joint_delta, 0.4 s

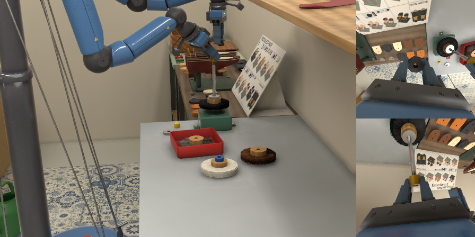R joints -14 6 109 0 -71 0, 601 -85 279, 69 17 -71, -24 97 0, 25. L joints -13 49 56 0 -106 160, 679 76 308, 0 0 -100, -54 -84 0, 38. Torso joints 826. Base. Camera -56 -1913 682, 25 91 -32, 96 -28 -4

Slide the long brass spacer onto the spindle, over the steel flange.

R501492482500526500475 L500501498500501500491 B500500500
